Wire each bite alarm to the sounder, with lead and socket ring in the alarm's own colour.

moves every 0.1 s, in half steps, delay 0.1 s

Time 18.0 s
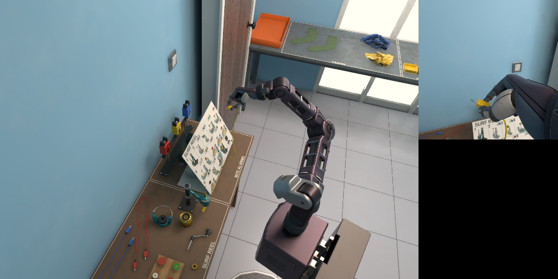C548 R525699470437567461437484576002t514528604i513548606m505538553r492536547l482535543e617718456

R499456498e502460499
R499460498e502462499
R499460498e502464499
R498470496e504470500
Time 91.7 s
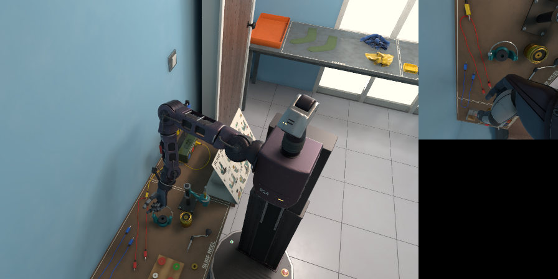C548 R437798407438515423512599509015t513520604i512558605m505537562r491533556l482533550e467706462

R495518465539444552500e487526477
R496520467540444550500
R498520466542444549500
R498520468541444547500
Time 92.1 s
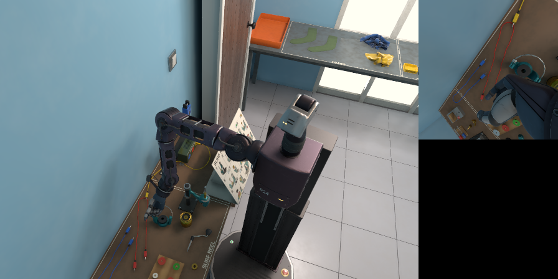C548 R437802400467522408469589533015t513520604i512558605m505537562r491533556l482533550e465711457

R499520470541446547500
R499520470541446545500e485518472
R497520470541446545500
R494518472540448543500
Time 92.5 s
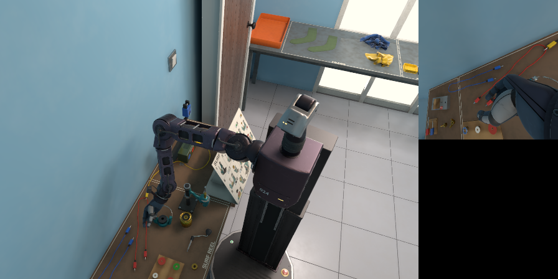C548 R437807394490539409433566535015t513520604i512558605m505537562r491533556l482533550e462715451

R499520478538452540500
R497516479537454538500
R496514482536458536500
R494514483534460535500
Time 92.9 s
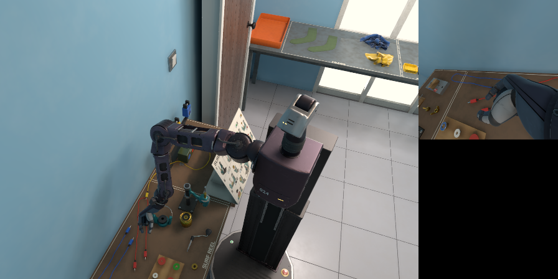C548 R437812391505565424407532520015t513520604i512558605m505537562r491533556l482533550e461717447

R495512485530464532500
R494510487528468527500
R493508490526470523500
R493506490523474522500
